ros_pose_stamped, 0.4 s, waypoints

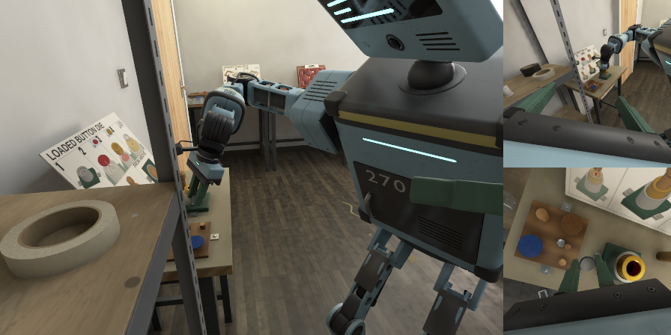R 433 -404 79, 33 -20 -92, -2 -98 21, 28. L 406 145 314, 20 -97 -16, -90 -12 -42, 110. Base. Camera 682 225 449, -53 -75 -40, -80 59 -5
right_pose: {position: {x: 0.4332, y: -0.4039, z: 0.0789}, orientation: {x: 0.980, y: 0.007, z: 0.168, w: 0.104}}
right_gripper: {position: 0.0282}
left_pose: {position: {x: 0.4063, y: 0.1452, z: 0.3139}, orientation: {x: 0.474, y: -0.598, z: 0.578, w: 0.289}}
left_gripper: {position: 0.1100}
base: {forward: 0.0000, left: 0.0000, turn_left: 0.000}

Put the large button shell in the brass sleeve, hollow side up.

right_pose: {position: {x: 0.4129, y: -0.4521, z: 0.0913}, orientation: {x: 0.953, y: -0.056, z: 0.292, w: 0.060}}
right_gripper: {position: 0.0249}
left_pose: {position: {x: 0.4063, y: 0.1450, z: 0.3138}, orientation: {x: 0.474, y: -0.598, z: 0.578, w: 0.288}}
base: {forward: 0.0000, left: 0.0001, turn_left: 0.000}
